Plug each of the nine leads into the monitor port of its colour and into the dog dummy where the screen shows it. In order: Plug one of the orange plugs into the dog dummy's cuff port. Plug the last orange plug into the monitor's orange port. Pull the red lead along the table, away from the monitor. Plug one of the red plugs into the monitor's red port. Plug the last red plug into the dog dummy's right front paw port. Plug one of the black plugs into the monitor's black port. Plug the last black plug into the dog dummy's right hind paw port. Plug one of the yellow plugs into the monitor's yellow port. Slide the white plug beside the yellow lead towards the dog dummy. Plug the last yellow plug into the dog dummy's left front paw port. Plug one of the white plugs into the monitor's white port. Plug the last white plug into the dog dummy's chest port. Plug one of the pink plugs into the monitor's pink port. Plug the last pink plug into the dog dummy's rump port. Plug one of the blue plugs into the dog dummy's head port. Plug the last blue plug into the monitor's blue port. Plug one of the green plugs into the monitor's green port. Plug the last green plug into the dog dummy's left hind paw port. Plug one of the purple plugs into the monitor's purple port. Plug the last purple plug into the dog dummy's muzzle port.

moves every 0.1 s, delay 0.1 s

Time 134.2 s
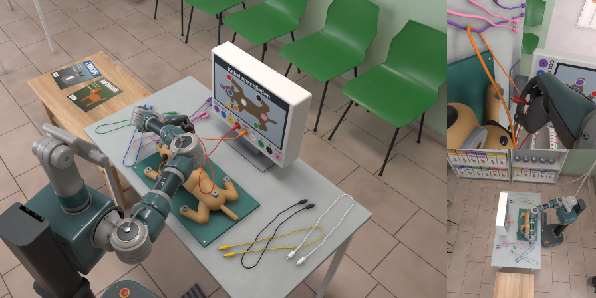C548 R471783517569557456555498584002t518534606i518557608m506545563r489543556l478542551e474735454

R500499499
R500500500500500498500
R498504501498500493500
R497508502496500490500
R497508502496500491500
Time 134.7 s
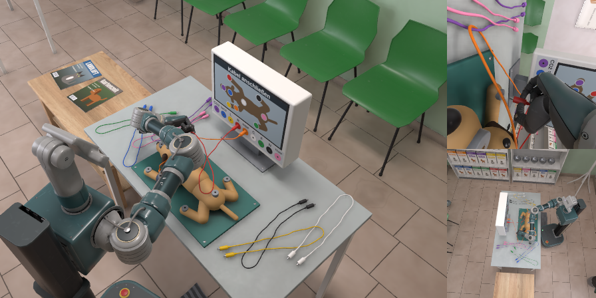C548 R471784517572552455555496584002t518534606i518557608m506545563r489543556l478542551e470736456

R498506501498500494500
R499505500e498518500
R499506499e502520498
R500507498499500500500t501508497e502516498
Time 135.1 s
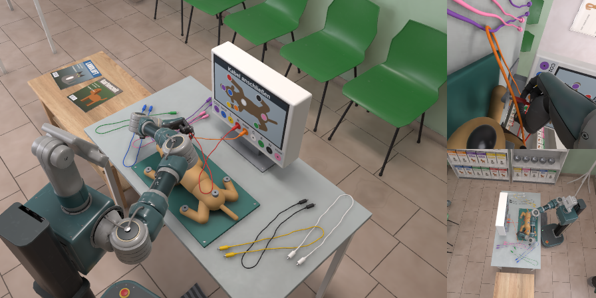C548 R471786518576546454554495584002t518534606i518557608m506545563r489543556l478542551e469742456

R499505498e500510499
Rt502509496i502491495
Rt502511495i502489494
Rt502512494i502488493
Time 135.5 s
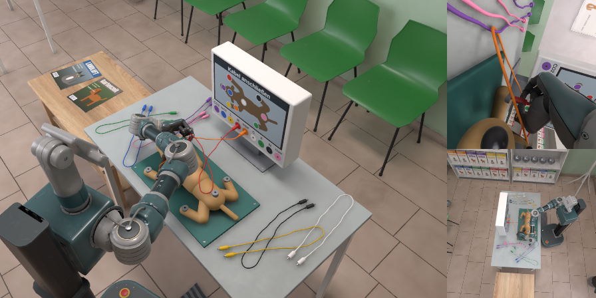C548 R471787518576545453554495584002t517534606i518557608m506545563r489543556l478542551e469744456

Rt503514493i503487492
Rt503519490i504482489m500500501
R499503499t505526482i506476482
R499505499i506476481
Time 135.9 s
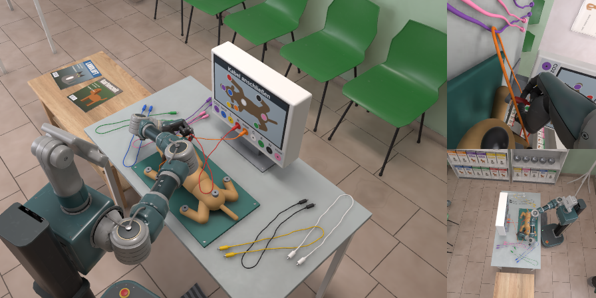C548 R471788518576545453554495584001t516535606i518557608m506545563r489543556l478542551e469744456

R499507498t505526482
R499508498m500500499
R498510498i506475481
R498511499
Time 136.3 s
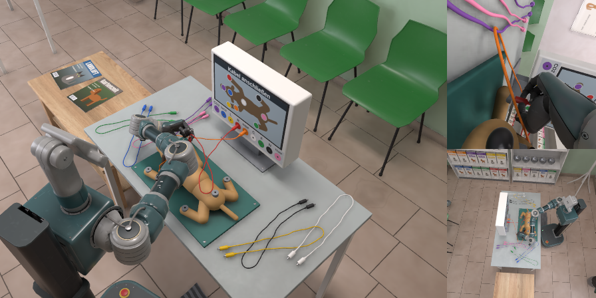C548 R471788518576545453555495584000t515536606i518557608m506545563r489543556l478542551e468745456

R498510498
R499507498
hold
hold
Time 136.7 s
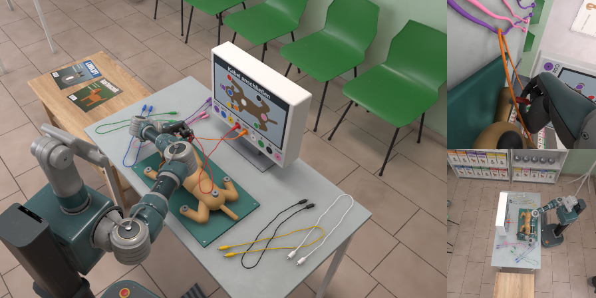C548 R471790518576545453555494584000t514536605i518557608m506545562r489543556l478542551e468745456

R498508497
R498509497
hold
R498508497
